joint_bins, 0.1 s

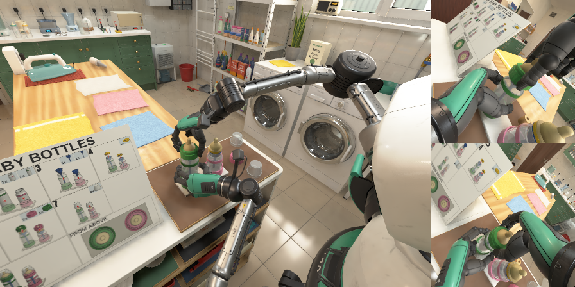R joints 131 45 -115 111 81 -57 56, 533 -100 1029, 0 1 -100, 97 25 0, 50, tips 14 13 124, 23 78 125, 6 77 125, -10 41 57, -21 41 52. L joints 42 1 -67 102 -40 -93 147, 529 -99 956, 83 -45 -34, -47 -88 0, 51, tips 16 -14 125, 24 -80 126, 6 -81 125, -10 -43 56, -22 -42 51. Torso joints 230. Base. Camera 198 234 1420, 46 -64 -61, -78 -62 6

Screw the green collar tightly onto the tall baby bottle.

132 113 124 123 131 107 169 94 129 128 127 128 128 128 128 128 128 128 128 128 128 128 128 128 128 128 128 128 128 128 97 128 128 128 128 128 128 128 128 128 128 128 128 128 128 128 128 128 128 128
